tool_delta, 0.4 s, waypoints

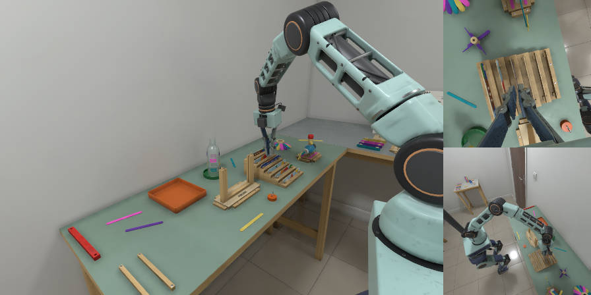R 192 365 932, 12 99 13, 75 0 -66, 7. Base. Camera 476, -1 35 94, 100 4 0

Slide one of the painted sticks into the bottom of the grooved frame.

R498501536500500501501 B500500500
